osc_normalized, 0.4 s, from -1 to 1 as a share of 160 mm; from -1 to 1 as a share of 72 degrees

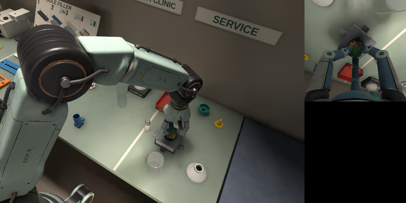R 450 -167 901, 1 0 -100, -21 98 0, 21, tips 0 -18 146, 19 11 146, -13 8 145. Base. Camera 40 -324 1526, 56 36 -75, 61 -79 8

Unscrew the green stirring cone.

[0.000, 0.002, 0.000, -0.003, 0.001, 0.516, 0.92, 0.000, 0.000, 0.000, 0.000, 0.000, 0.000, -0.009, 0.011, 0.012, 0.000, 0.000, 0.000]
